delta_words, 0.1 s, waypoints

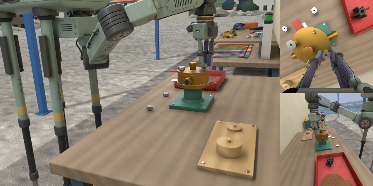R 242 187 1008, 0 100 0, 79 0 61, 24. Base. Camera 350, -1 29 96, 100 5 0

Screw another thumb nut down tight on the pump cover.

R near 1 cw 56 close 4 B500500500
